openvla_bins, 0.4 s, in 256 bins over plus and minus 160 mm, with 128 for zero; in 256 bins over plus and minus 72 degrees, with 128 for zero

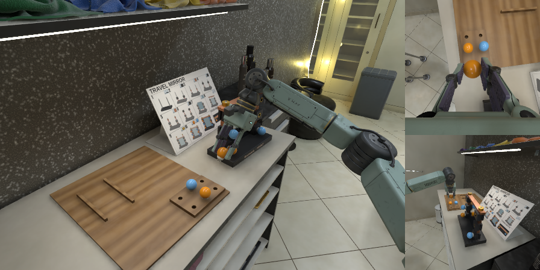R 70 52 841, -41 90 16, -67 -42 61, 35. Base. Camera 625, 1 -87 -50

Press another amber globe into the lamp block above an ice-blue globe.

159 100 155 118 129 154 54 128 128 128
